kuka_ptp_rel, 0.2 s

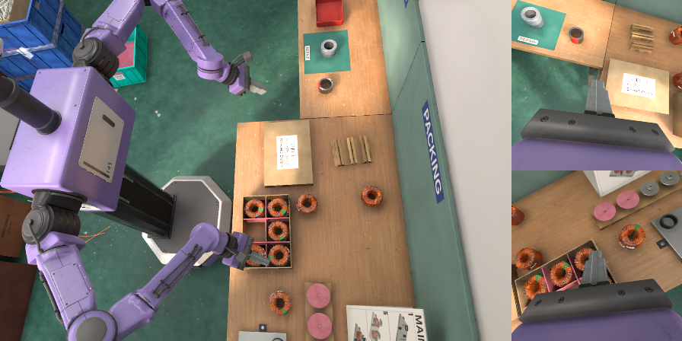R joints 101 56 50 118 10 72 85, 550 -274 123, 67 -19 -72, -28 -96 0, 0. L joints 97 74 66 128 22 69 57, 521 286 178, 64 6 -76, 9 -100 0, 0. Torso joints 811. Base. Camera 703 -369 1165, -17 34 -92, 98 6 -16

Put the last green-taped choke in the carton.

R: PTP_REL {A1 0.43, A2 4.84, A3 -1.24, A4 -1.62, A5 0.38, A6 -2.46, A7 -0.52}
